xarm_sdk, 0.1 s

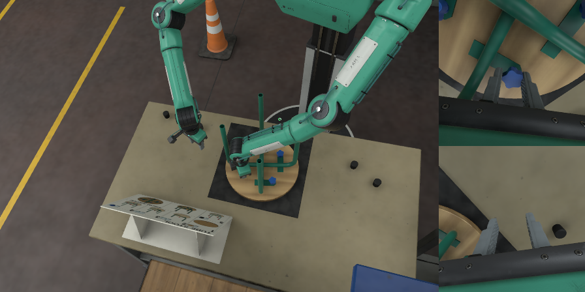R 515 -286 115, -1 1 -100, -14 -99 -1, 43. L 507 -71 50, -1 -2 -100, 65 76 -2, 29. Base. Camera 1001 336 1431, -35 -35 -87, -55 83 -12
right.set_servo_cartesian([514.5, -285.5, 115.0, -179.6, 0.4, -7.8])
right.set_gripper_position(329)
left.set_servo_cartesian([507.2, -71.4, 50.0, -178.6, 0.2, 139.7])
left.set_gripper_position(221)
base.move(0.0, 0.0, 0.0)

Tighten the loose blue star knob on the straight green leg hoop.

right.set_servo_cartesian([514.6, -285.5, 115.0, -179.7, 0.4, -7.8])
left.set_servo_cartesian([506.0, -70.5, 47.8, -178.0, 0.5, 140.2])
left.set_gripper_position(321)
base.move(0.1, 0.2, 0.0)
